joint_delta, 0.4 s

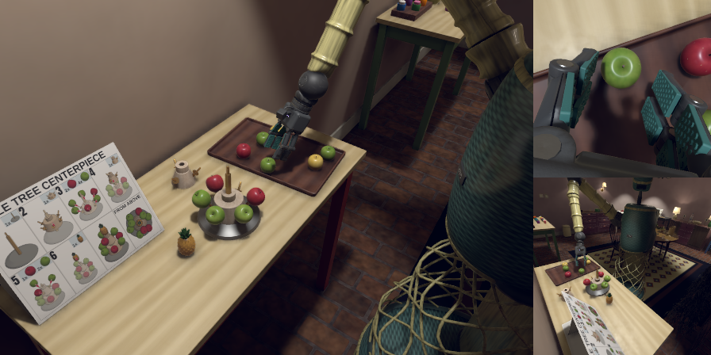R joints 138 29 8 125 38 7 88, 667 -233 85, 37 28 -89, 59 -81 0, 56. Torso joints 633. Camera 514 808 866, 13 -75 -65, -98 -20 3

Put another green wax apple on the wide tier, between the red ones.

R449516534480486529494500
